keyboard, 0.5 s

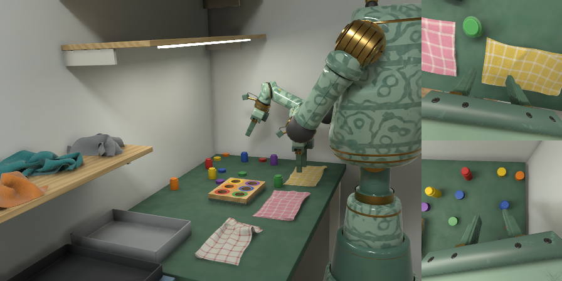R 151 420 1843, -43 88 20, 21 -11 97, 45. L 327 507 1562, 0 100 0, 43 0 90, 61. Base. Camera 579, -1 24 97, 100 5 0

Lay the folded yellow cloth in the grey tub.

L> a1 f22 w6 i1 l1 x8
